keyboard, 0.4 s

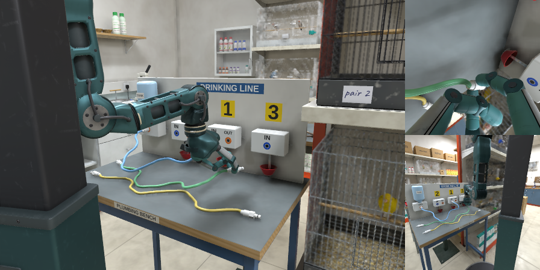R 74 299 782, 65 73 19, 70 -68 20, 23, tips 0 30 107, 13 7 151, -13 7 151. Base. Camera 1236, 0 24 97, 100 2 0

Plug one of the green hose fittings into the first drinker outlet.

> a21 r14 w30 q15 x3
